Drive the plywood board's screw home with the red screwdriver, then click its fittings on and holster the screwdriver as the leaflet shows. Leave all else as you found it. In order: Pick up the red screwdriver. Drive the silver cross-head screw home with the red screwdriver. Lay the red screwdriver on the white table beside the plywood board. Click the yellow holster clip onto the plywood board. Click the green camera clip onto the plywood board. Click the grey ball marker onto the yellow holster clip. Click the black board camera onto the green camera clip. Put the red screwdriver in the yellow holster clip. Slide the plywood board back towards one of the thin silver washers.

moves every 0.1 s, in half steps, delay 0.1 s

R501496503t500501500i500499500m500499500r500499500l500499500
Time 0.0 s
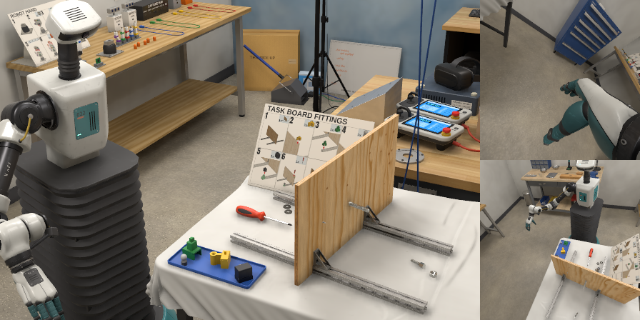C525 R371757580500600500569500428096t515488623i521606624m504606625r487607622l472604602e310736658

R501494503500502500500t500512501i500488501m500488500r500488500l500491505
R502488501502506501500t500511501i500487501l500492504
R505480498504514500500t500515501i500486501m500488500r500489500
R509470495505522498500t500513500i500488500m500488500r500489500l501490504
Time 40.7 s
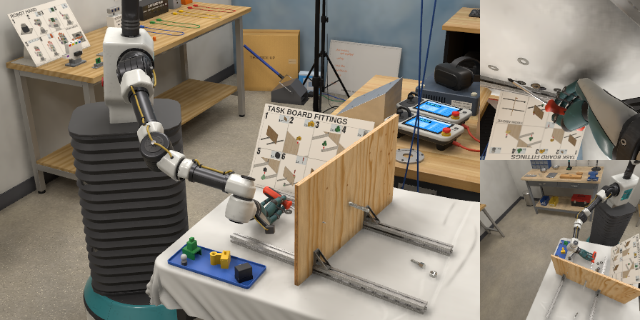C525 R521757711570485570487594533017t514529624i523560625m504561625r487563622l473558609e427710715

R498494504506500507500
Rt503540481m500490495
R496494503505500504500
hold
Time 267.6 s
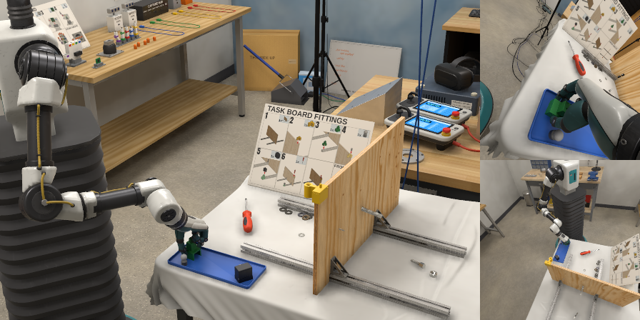C525 R452766665500600500562500578031t515523625i524569626m506569626r490540566l479539559e364700623

Rt505543481i497479493m499480491
Rt505540482r500500497l501500497
Rt505541481i498477492m499478490r500500497
Rm499479491r500500497l501501497
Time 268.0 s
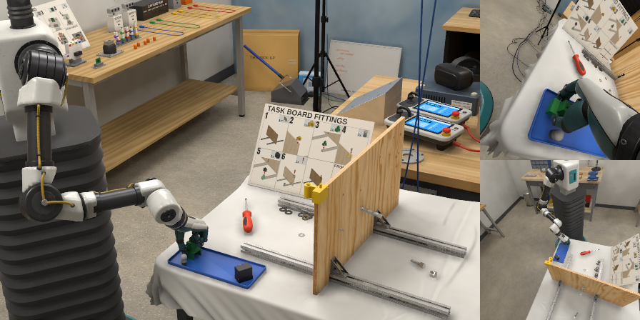C525 R452766665500600500562500578028t516526624i523569625m506569625r490540563l479539557e364700623

Rr500500497
hold
R501494503r500501497l500500498
R501486503
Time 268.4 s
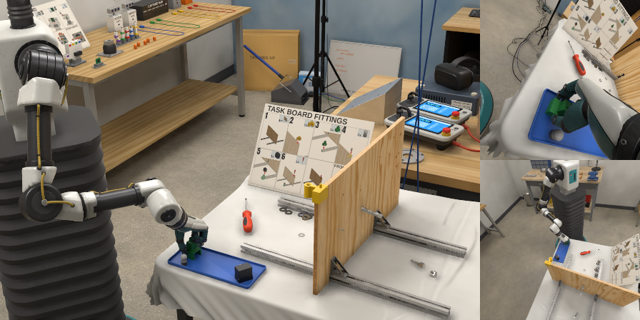C525 R452766665500600500562500578028t516526624i524569625m506569625r490540560l479540554e364700623

R502472501
R502454501r500501498l500501499
R508444502
R521444503499500497500
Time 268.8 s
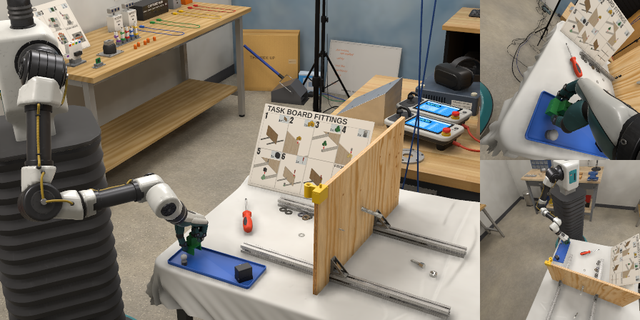C525 R452761665500600500562500578028t516526624i524569625m506569625r490541557l479540552e364698621

R540454504498502495500r499501499l500501499
R563466508499502493500
R577478510500500496500
R585486512500496500500
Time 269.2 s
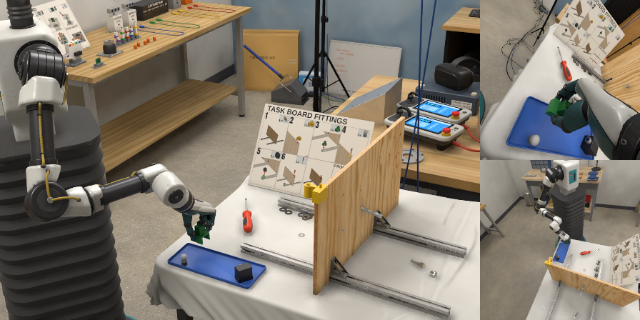C525 R458753665503600499563498578028t516526624i524569625m506569625r490542556l478541551e369697619

R587492513497490505500
R590496512498488508500
R590498512501488507500
R589500509503490504500
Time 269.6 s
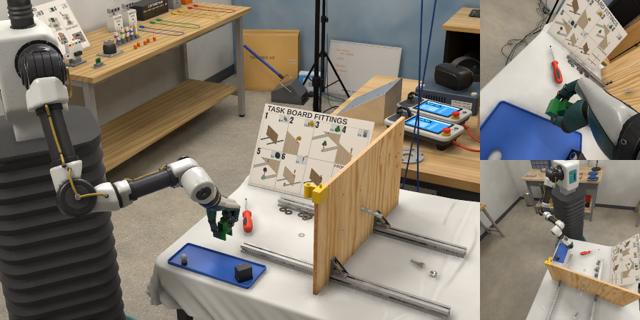C525 R477752667500600499558501581028t516526624i524569625m506569625r490542556l478541551e385700628

R577504510502492501500
R562510509501496498500
R537514506
R516512503
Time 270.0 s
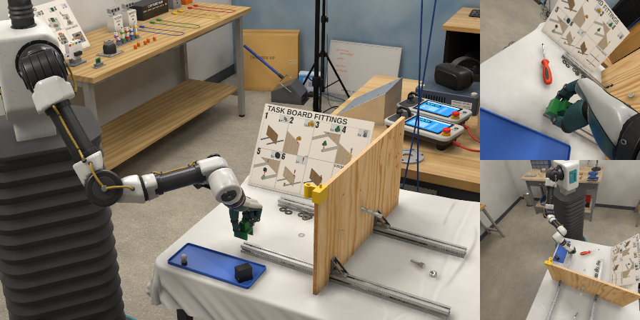C525 R491754669499600501554500584028t516526624i524569625m506569625r490542556l478541551e401699638

R504508500
hold
hold
hold
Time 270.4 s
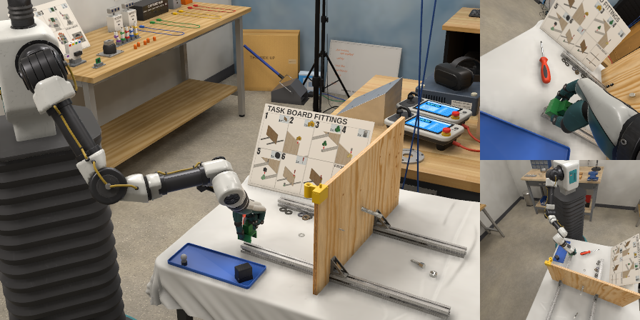C525 R492756669499600501555500584028t516526624i524569625m506569625r490542556l478541551e403698641

hold
hold
R497496501
R496494500
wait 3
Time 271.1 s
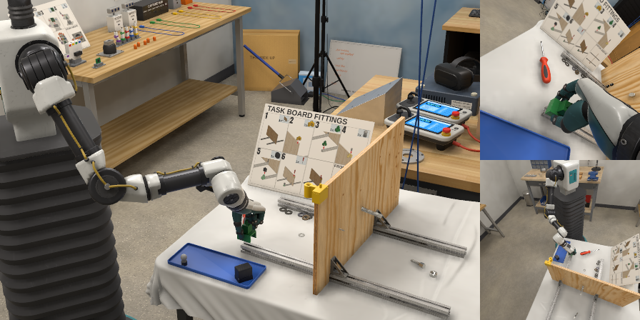C525 R492756669499600500555500584028t516526624i524569625m506569625r490542556l478541551e403699640

R499502502
R499506502
R497514501
R497520501
R496524503
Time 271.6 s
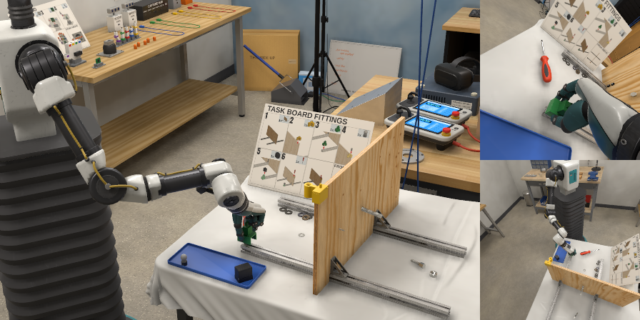C525 R492758669499600500555500584028t516526624i524569625m506569625r490542556l478541551e403699641

R498522504499500497500
R499520502
R498520499
R501514498
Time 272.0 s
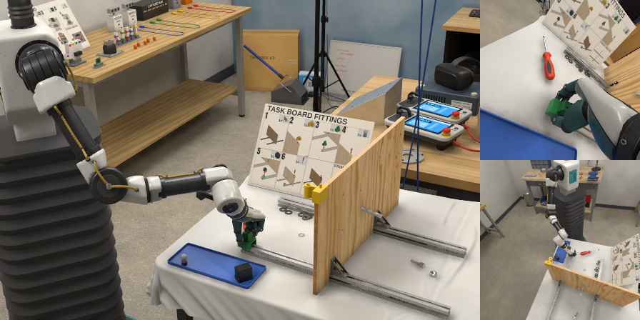C525 R492763669500600500555500584028t516526624i524569625m506569625r490542556l478541551e403699643

R504510497
R504506497
R503508499
R500506500
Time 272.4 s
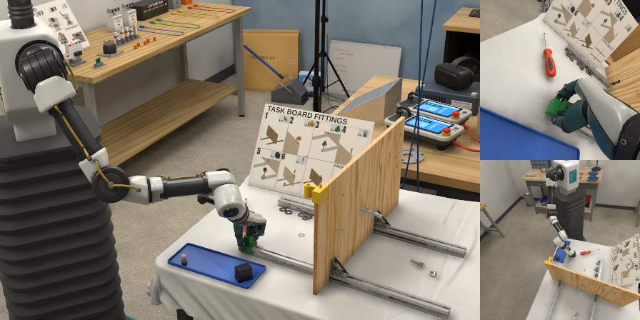C525 R493765669500600500555500584028t516526624i525569625m506569625r490542556l478541551e404699644

R500504500
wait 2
R500508500
R500512500
R498518499
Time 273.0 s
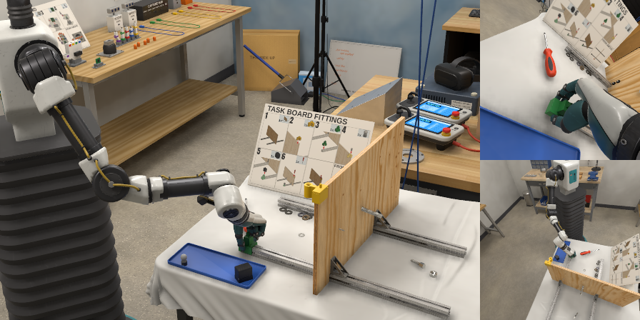C525 R493766669501600500554499584028t516526624i525569625m507569625r490542556l478541551e405699644

R498526499
R498528499
R498528499
R498524499
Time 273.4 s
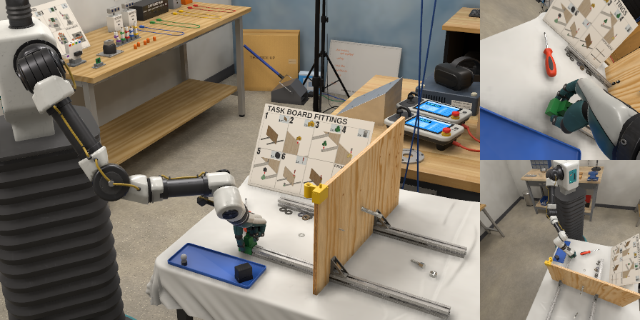C525 R493766669501600501554499584028t516525624i525568625m507568624r490542556l478541551e405698645

R498520499
R498510499
R496500498
R498494499
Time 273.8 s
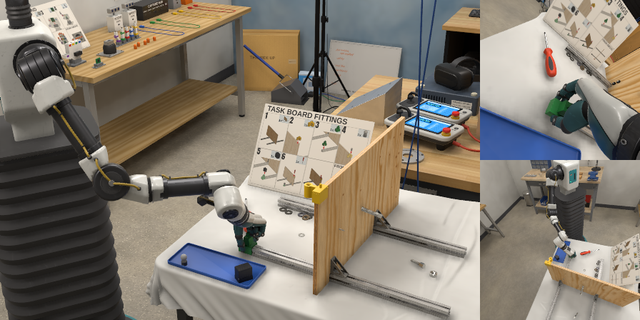C525 R493766669501600500554499584028t516525624i525568625m507568624r490542556l478541551e406698645

R498488499
hold
hold
hold
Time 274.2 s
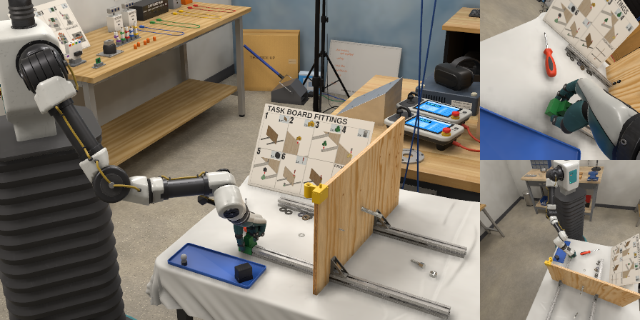C525 R493766669500600500554500584028t516525624i525568625m506568625r490542556l478541551e404699644

Rt502522493i498489497m499489496
Rt501500500i500499500m500499500
Rt500498500i500502500m500502500
Rt500496500i500504500m500504500
Rt500489500i500510500m500510500r500499502l500499501
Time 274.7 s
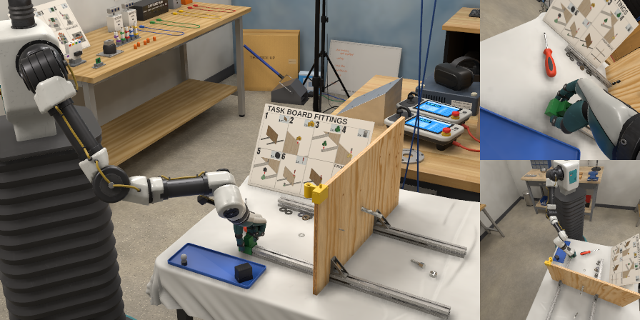C525 R493766669500600500555500584032t516523624i525570625m507570625r490542556l478541551e404699644

Rt499490500i499511500m500510500r500497503l500499504
Rt499494500i499505500m500505500r500499506l500499503
Rt499500500l501499506
R497492501i500498500m500498500r500500503l501499504
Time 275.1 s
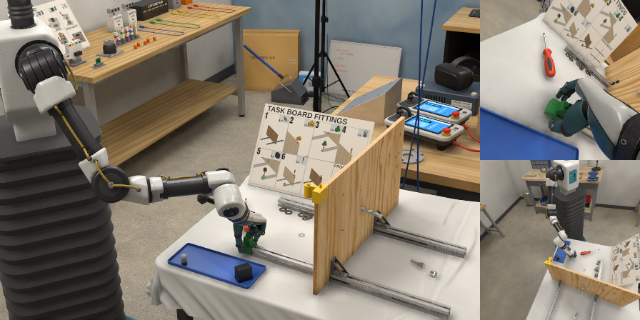C525 R493765668501600500555500584051t515514624i524580625m507580625r490540559l478540554e404699644

R497484501r500500502l501499504
R497470501t500501500r500500502
R497456501r500500502
R497442501r500500502l500500501
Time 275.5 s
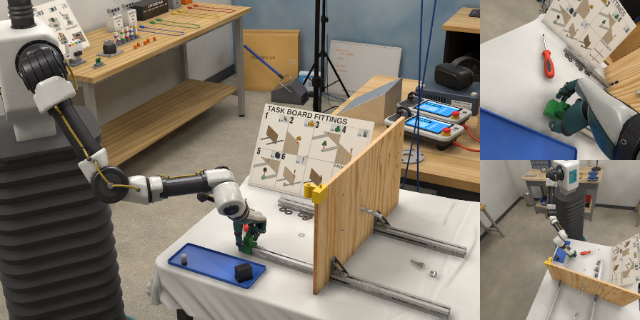C525 R493763669500600500555500584048t515515624i524578625m506578625r490540563l479539559e404699643

R498436499r500500502
R497444501
R499458502
R499474502
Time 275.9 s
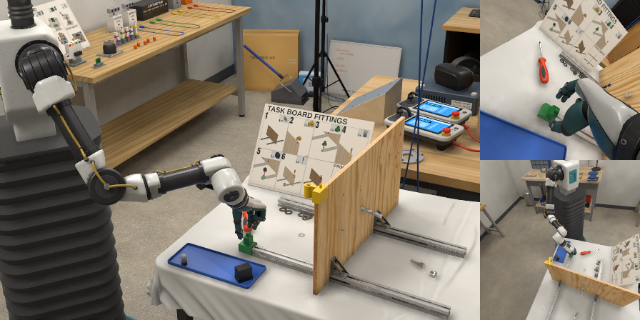C525 R493752668501600500555500584048t515516624i524578625m506578625r490540566l478539559e403698639

hold
hold
hold
hold
Rt500497501i499504501m499496498
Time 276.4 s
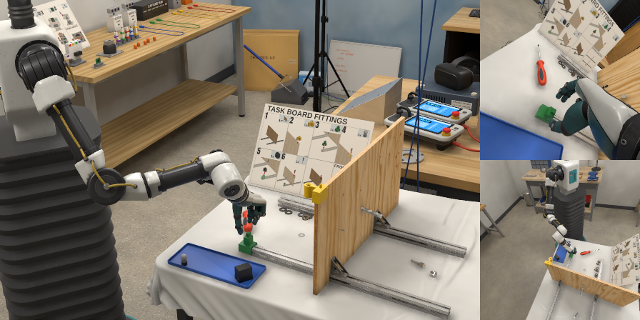C525 R493750668500600500555500584048t515516624i524578625m506578625r490540566l478539560e403698638

Rt500489501i497513501m499480487
Rt500479500i495520500m499471472
Rt500476498i494522498m500471458
Ri494515497m501485463
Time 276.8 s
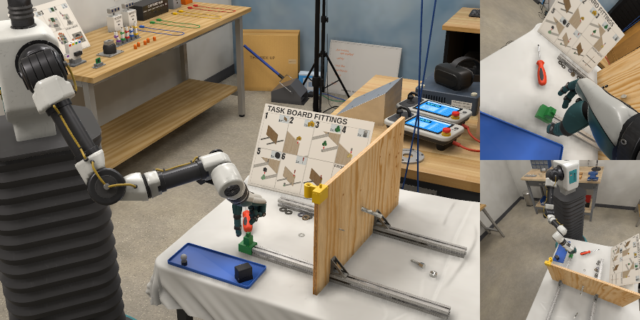C525 R493750668500600500555500584054t515506626i521590627m505559612r490540566l478539560e403698638

Rm501495477
Rm500499492
Rm500500497
R496496503t500504501i499495500
R491490505500504500500t500511501i499489500
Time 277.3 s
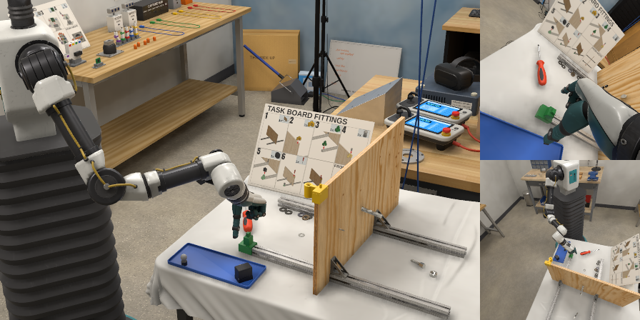C525 R493750668500600500555500584069t515488623i515601625m506543575r490540566l478539560e403698638

R484484506500510500500t500515501i500491500
R472476507502520501500t500513500
R459470507502528501500t500511500i500493499
R450470503502534501500t500512500i500490500
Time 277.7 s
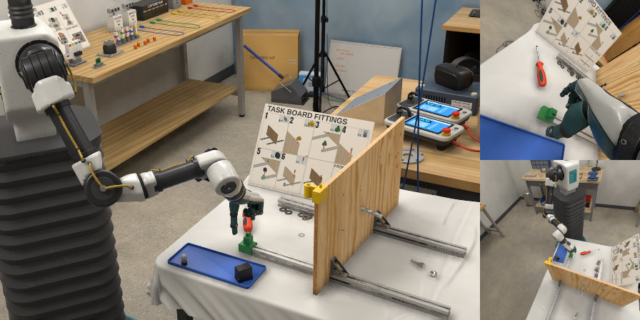C525 R491748669500600500558500582051t515501625i515590626m506544574r490540566l478539560e399699636

R445476494502538501500t500513500i500489500
R444482487502538501500t500511500i500489500
R444488482502538501500t500509500i500488500
R442492481502538501500t500508500i500494500
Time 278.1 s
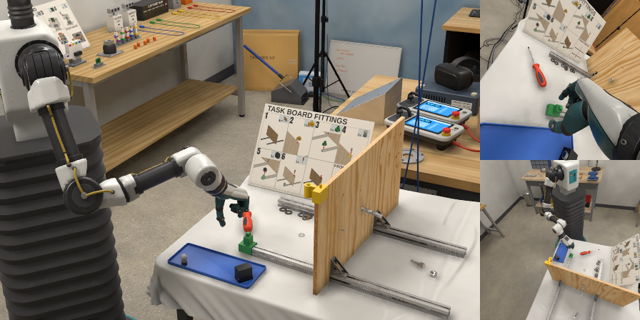C525 R482743669500600502575499566032t515515625i515580626m506544574r490540566l478539560e387700630

R440496478502540501500t500502500i500494500
R436498476502540501500t500503500
R432502475502540501500t500502499i500495499
R431504474502538501500t501511498i501487497m500500498r500500498l501500498
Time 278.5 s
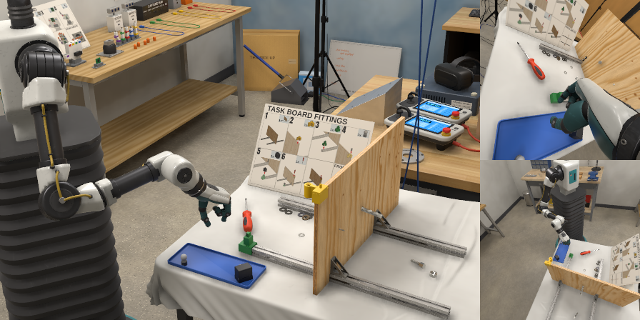C525 R470742664500600503591498542020t515522625i515570626m506544574r490540566l478539560e373700624

R433506473502538501500t500503499i500496499m500499500r501500500l501500500
R438510473500538500500t501508498i501492498m500500498r500500498l500500498
R441514474497536501500t499496501i499507501m500500501r500500501l500500501
R447516477495534502500i499506501
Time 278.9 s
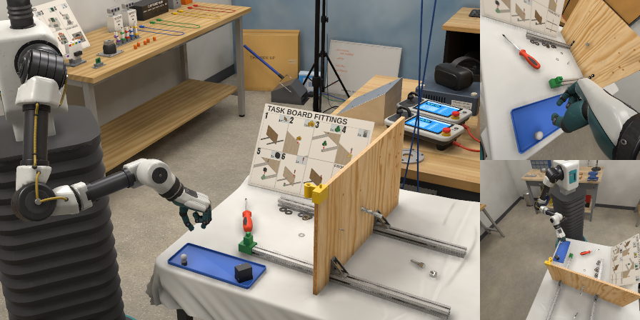C525 R457744658501600504598498518009t515529623i516563624m506543573r491540565l479539559e359697619

R452516479494530504500t499495502m500500502
R465514486494524504500
R477508492496514503500
R491504496497508501500
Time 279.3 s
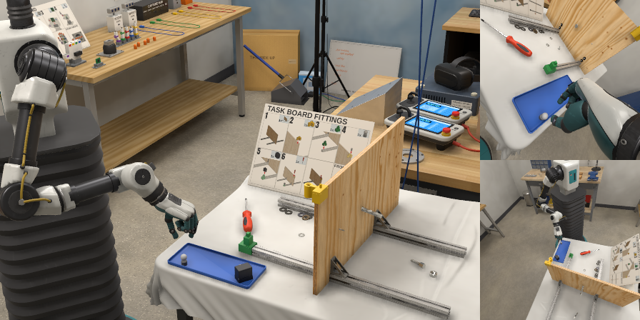C525 R448747654501600501600499498016t515525625i515568625m506543574r490540566l479539559e349698623

R498500499
hold
hold
hold
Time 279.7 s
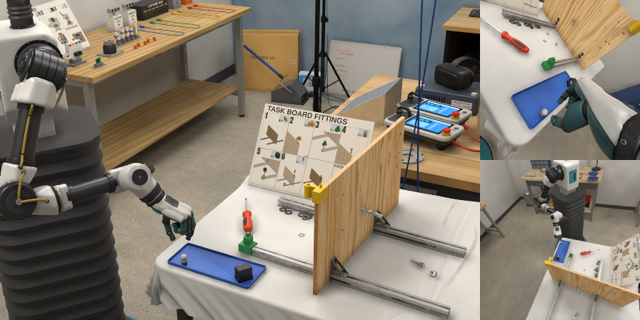C525 R447747653500600500600500494016t515525625i515568625m506543574r490540566l479539559e347698624

hold
R503500504
hold
R503500504
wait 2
R503506504
